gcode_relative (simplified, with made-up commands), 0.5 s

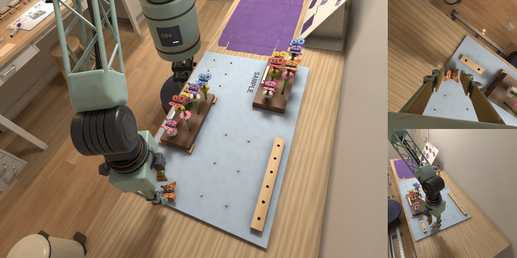R 992 102 898, 0 0 -100, -99 -12 0, 55. Base. Camera 1179 317 1531, -53 -17 -83, -7 99 -15

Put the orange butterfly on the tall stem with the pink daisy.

G91 G1 X-0.3 Y0.0 Z-9.1
